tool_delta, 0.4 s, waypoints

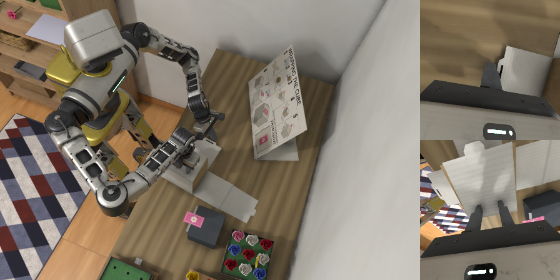R -57 1157 514, -3 100 -6, 86 0 -50, 35. L 65 1273 715, 37 91 -21, -51 0 -86, 0. Base. Camera 1290, 3 88 48, 100 -4 0

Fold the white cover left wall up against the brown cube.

R500500504500500500500 L504509493496500498500
